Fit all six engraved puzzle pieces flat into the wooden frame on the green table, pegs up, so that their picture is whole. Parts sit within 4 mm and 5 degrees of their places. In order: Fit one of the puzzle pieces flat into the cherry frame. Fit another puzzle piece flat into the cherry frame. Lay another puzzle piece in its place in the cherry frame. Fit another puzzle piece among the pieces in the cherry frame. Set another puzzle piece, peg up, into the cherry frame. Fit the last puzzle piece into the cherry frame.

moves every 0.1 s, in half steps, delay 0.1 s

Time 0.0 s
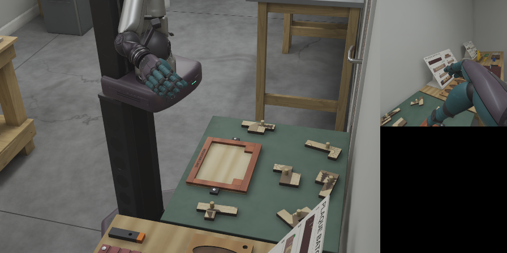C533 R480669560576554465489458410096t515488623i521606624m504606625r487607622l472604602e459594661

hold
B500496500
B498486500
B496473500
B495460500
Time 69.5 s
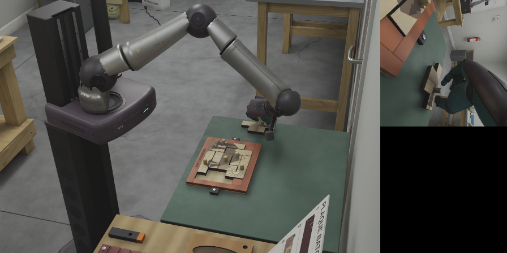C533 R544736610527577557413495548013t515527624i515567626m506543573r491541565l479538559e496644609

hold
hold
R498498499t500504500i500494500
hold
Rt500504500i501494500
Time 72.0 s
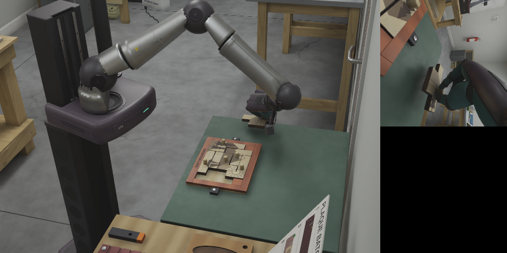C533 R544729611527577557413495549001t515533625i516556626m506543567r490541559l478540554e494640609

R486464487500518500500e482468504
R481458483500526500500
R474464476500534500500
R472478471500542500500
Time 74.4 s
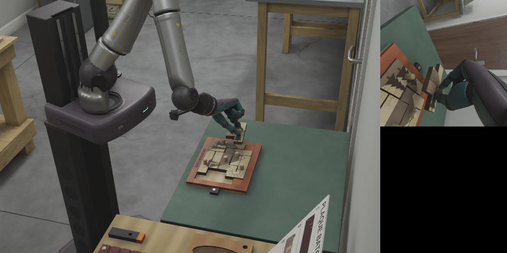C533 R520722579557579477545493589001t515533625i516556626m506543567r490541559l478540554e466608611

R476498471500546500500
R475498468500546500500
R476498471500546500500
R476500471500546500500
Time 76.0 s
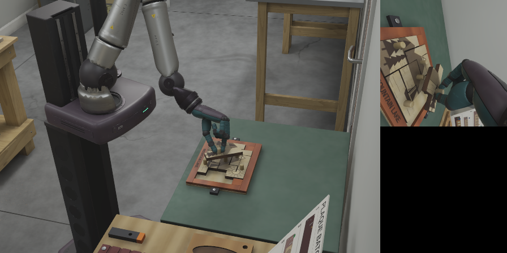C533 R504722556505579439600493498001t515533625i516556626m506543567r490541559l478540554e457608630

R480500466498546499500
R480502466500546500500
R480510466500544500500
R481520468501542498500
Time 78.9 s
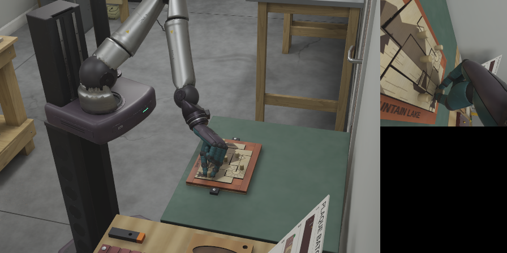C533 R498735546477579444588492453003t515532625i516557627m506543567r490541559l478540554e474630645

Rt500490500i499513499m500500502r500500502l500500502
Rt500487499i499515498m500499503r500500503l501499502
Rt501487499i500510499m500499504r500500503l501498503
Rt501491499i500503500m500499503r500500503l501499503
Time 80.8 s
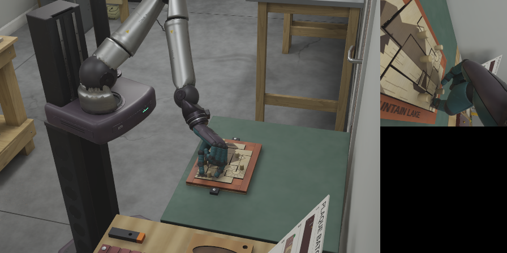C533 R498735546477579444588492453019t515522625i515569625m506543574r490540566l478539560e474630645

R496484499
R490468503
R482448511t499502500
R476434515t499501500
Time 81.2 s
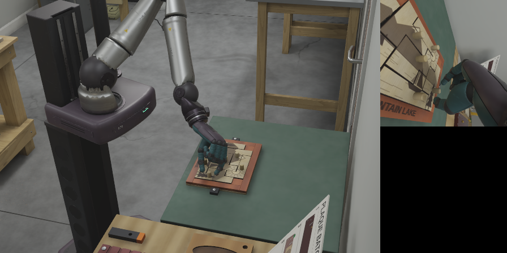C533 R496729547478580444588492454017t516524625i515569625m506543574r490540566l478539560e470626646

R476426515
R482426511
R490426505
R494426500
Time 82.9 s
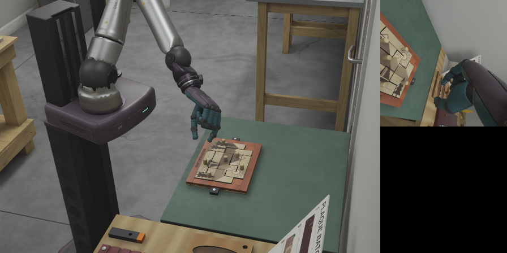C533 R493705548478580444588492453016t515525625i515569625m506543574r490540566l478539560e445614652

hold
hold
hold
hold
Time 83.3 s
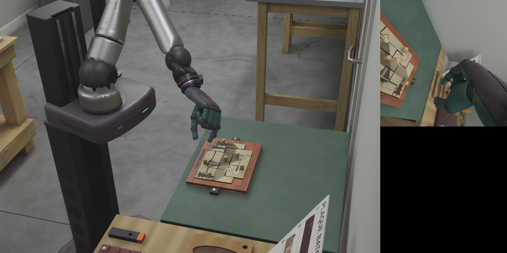C533 R493705548478580444588492453016t515525625i515569625m506543574r490540566l478539560e445614652

done
